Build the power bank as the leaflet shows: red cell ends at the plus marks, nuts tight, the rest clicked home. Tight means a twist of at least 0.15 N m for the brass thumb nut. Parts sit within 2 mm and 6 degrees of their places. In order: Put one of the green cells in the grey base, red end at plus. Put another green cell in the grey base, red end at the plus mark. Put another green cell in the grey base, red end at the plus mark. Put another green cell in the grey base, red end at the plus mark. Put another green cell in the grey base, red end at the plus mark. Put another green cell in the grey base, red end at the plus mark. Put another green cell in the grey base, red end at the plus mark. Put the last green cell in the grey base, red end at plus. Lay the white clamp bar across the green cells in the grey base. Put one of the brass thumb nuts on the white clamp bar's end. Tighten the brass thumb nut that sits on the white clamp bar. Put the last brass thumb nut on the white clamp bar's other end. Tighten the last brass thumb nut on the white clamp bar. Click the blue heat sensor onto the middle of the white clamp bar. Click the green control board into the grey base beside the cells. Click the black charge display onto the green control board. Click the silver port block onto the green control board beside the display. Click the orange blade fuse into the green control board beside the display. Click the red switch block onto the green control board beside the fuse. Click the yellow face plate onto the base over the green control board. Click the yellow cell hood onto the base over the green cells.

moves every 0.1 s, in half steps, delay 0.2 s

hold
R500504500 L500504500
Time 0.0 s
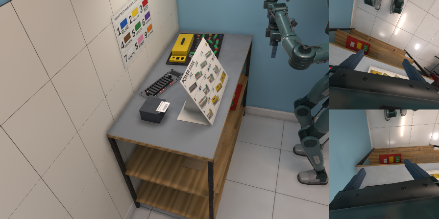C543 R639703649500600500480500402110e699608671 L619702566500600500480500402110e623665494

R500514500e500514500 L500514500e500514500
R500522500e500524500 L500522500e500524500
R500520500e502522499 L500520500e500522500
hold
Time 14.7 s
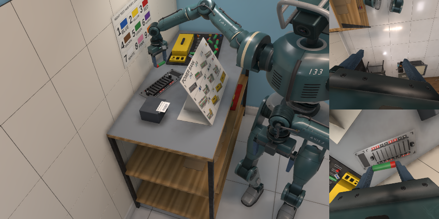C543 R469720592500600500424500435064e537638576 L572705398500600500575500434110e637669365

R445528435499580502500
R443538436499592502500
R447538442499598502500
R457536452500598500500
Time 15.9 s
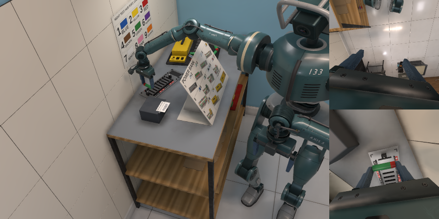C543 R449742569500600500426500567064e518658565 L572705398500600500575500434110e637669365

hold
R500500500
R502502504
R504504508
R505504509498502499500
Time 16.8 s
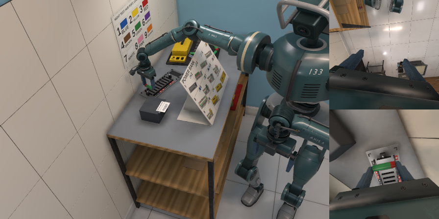C543 R450745571501600499426501567064e518659565 L572705398500600500575500434110e637669365

R500514500
R500508500
R500506500
R500506500
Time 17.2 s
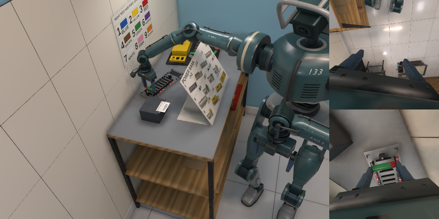C543 R450748571501600499426501567064e518661565 L572705398500600500575500434110e637669365

R500506500
hold
hold
hold
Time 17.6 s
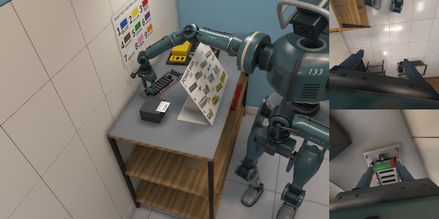C543 R450749571501600500426501567064e517662565 L572705398500600500575500434110e637669365

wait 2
R500502500
R500504500
R500506500
R500506500
R500504500
R500504500
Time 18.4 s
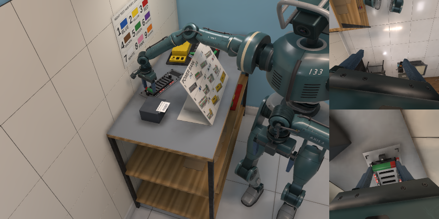C543 R450750571501600499426501567064e517663565 L572705398500600500575500434110e637669365

hold
hold
hold
hold
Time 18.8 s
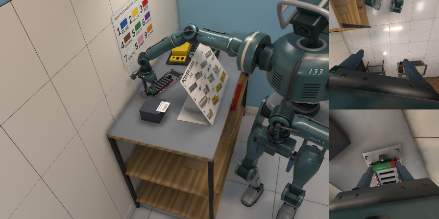C543 R450751571501600500426501567064e517663565 L572705398500600500575500434110e637669365

hold
R500498503
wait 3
R500506500
R500512500
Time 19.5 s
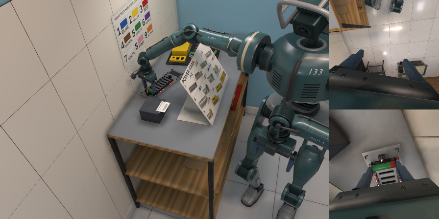C543 R450751572501600500426501567064e517663565 L572705398500600500575500434110e637669365

R500512500
R500508500
hold
R500502500500500500514
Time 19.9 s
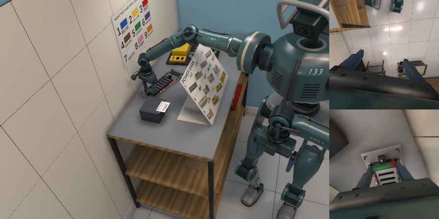C543 R450753572501600499426501567064e517665564 L572705398500600500575500434110e637669365

R500502500500500500507
hold
hold
R501496498
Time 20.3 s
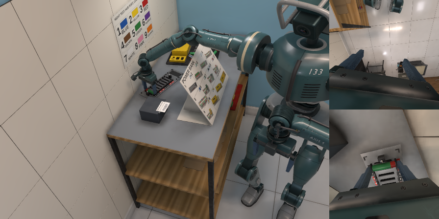C543 R450753572500600499426501567071e517665564 L572705398500600500575500434110e637669365

R500472500
R502442501500494500500
R516412503500466500500
R537396505500436500500
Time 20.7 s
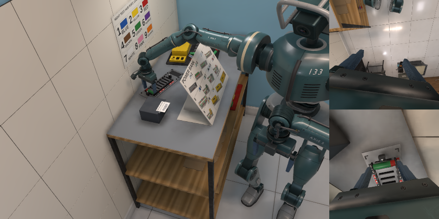C543 R450748572500600499425501566071e518660565 L572705398500600500575500434110e637669365

R548402508500422500500
R548416508501420498505
R539438506500432497500
R529454505500450497500
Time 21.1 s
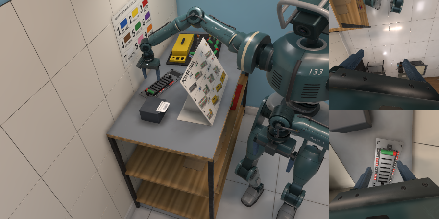C543 R459728573500600500402500521071e527641569 L572705398500600500575500434110e637669365

R516476503498474499497
R506492502500490500500
hold
hold
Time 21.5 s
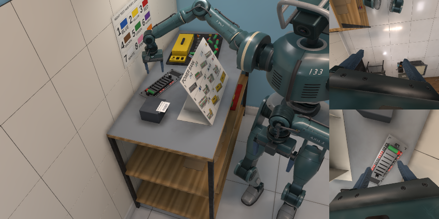C543 R463721574500600500400500496073e532636570 L572705398500600500575500434110e637669365

hold
hold
B497499495
B491495482
B482491464
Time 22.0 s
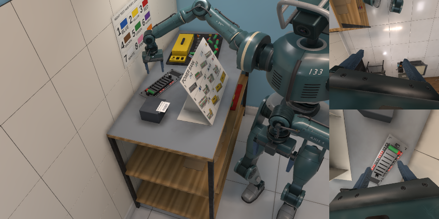C543 R464721575501600500400501497073e532636571 L572705398500600500575500434110e637669366

B474488448
B470487441
B470487440
B474488447
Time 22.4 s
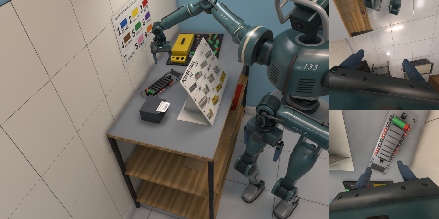C543 R480722607501600500401501510073e548636593 L564705417500600500565500424110e624669376

B481492462
B490496481
B495497489
B493493480
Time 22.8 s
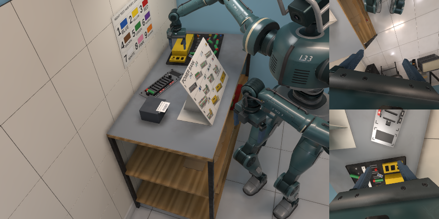C543 R499722633500600500402500522073e564636611 L559705434500600500556500417110e614669386

B486487461
B479482446
B475480439
B474480440
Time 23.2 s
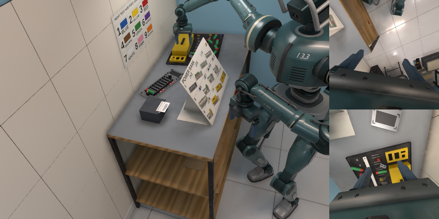C543 R514721652501600500405501532073e577636625 L554705449500600500547500412110e604669395

B478482448
B485487462
B493494480
hold
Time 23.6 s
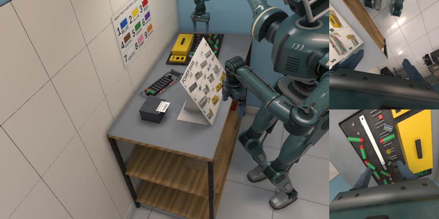C543 R543722681500600500411500546073e600636644 L551705474500600500533500406110e591669413

hold
hold
hold
hold
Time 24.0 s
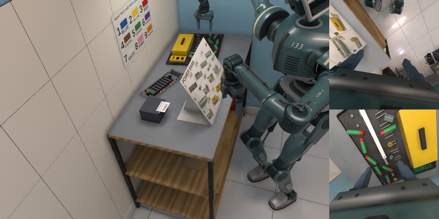C543 R544721681501600500412501547073e601636644 L550705474500600500532500405110e591669414

hold
R508502501500482500500
R515506504500460500500
R525508506500436500500
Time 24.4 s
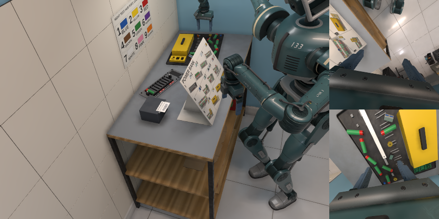C543 R544722681501600500410501543073e602636644 L550705474500600500532500405110e591669414

R533510507500420500500
R539514510500410500500
R540518514500406500500
R544524519500402498500
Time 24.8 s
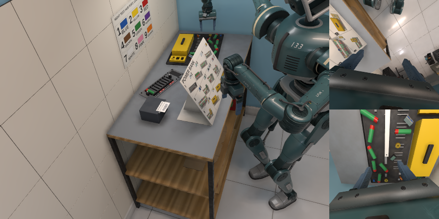C543 R551724683500600500401500489073e608637646 L550705474500600500532500405110e591669414

R545528523500402498500
R550536530500402500500
R553544537500404500500
R551550538500414500500
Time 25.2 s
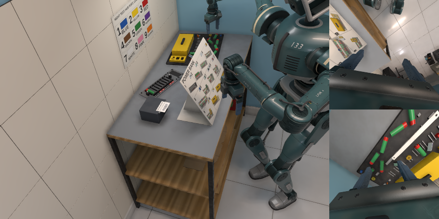C543 R560730688500600500432500426073e614642647 L550705474500600500532500405110e591669414

R543554535500428498500
R527552522502456498500
R509548507502484500500
R502530502
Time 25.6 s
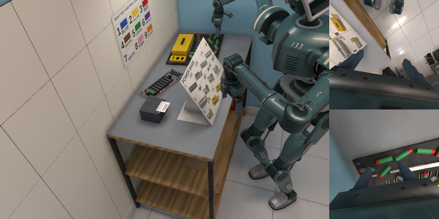C543 R569740695500600500475500403073e617648649 L550705474500600500532500405110e591669414

R500510502
hold
hold
hold
hold
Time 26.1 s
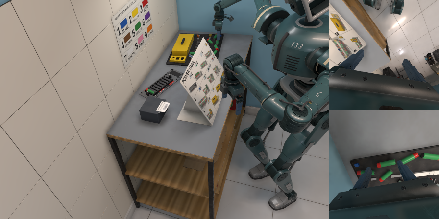C543 R569745695500600500478500402073e615651650 L550705474500600500532500405110e591669414

R498500498
hold
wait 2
R501510496
R501520494
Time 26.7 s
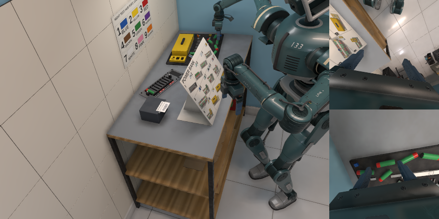C543 R569745695500600500478500402073e615651650 L550705474500600500532500405110e591669414

R499528496
R500530500
R500526500
R500522500
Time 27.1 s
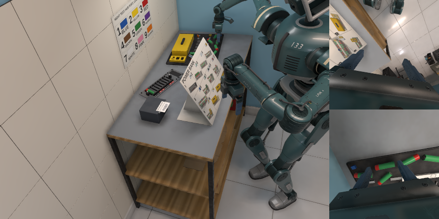C543 R569750694500600500478500402073e614653650 L550705474500600500532500405110e591669414

R500514500
R500510500
R500508500
R500508500
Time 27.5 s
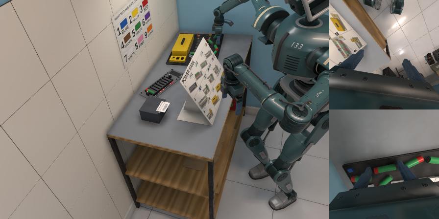C543 R569754694500600500478500402073e612655650 L550705474500600500532500405110e591669414

hold
hold
hold
R500500500500500500485
hold
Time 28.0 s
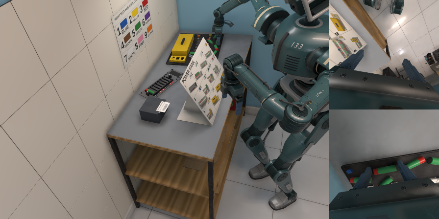C543 R569755694500600500478500402073e612655650 L550705474500600500532500405110e591669414

hold
hold
R500484500
R500456500e511472496
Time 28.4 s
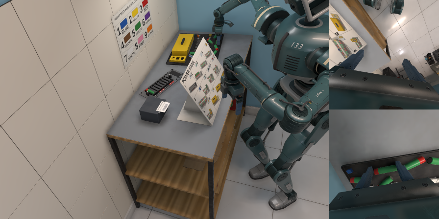C543 R569755694500600500478500402064e612655650 L550705474500600500532500405110e591669414

R483434491500498500500e511464494
R451424474500494500500
R422432457498490500500
R410448451498490500500
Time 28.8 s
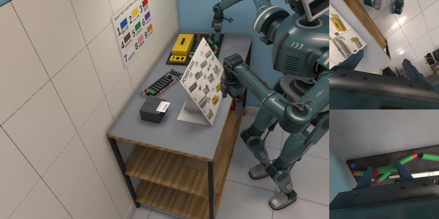C543 R565742692500600500480500402064e614649649 L550705474500600500532500405110e591669414

R414466454500490500500
R431476463500492500500
R455484475
R481494489500498500500
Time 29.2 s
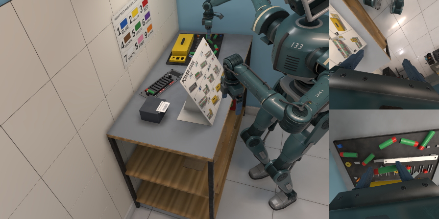C543 R547734682500600500487500401064e608649649 L550705474500600500532500405110e591669414

hold
R500500500
hold
B501501505
B504504518
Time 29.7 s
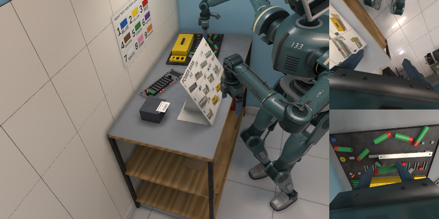C543 R545733681500600500488500401064e607649649 L550705474500600500532500405110e591669414

B507507537
R498498498500500500500 B510510552
B512512560
B512512561
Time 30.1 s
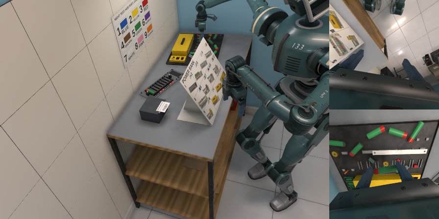C543 R532733671500600500495500400064e593649642 L553705465500600500539500408110e600669406

B510510554
B507507538
B504504520
B502502512
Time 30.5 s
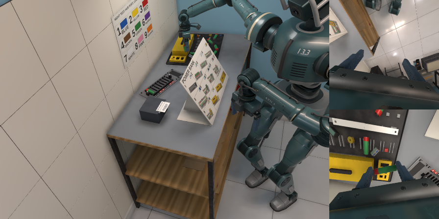C543 R506733644500600500512500401064e572649627 L561705444500600500554500416110e616669395

B504502521
B509505539
B513507554
B515508561
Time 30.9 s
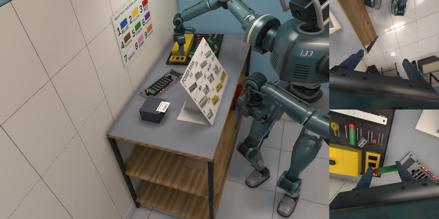C543 R498733635500600500518500402064e564649620 L565705439500600500559500419110e623669391

B514508559
B512507551
B508505536
B504502517
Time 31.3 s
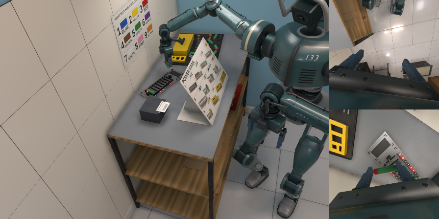C543 R476733602500600500535500406064e544649599 L576705420500600500572500431110e641669384

hold
hold
hold
hold
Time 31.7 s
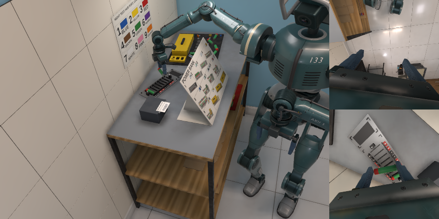C543 R472733593500600500539500408064e541649596 L580705416500600500575500434110e644669384

hold
hold
R485504483500490500500
R468508464500478500500
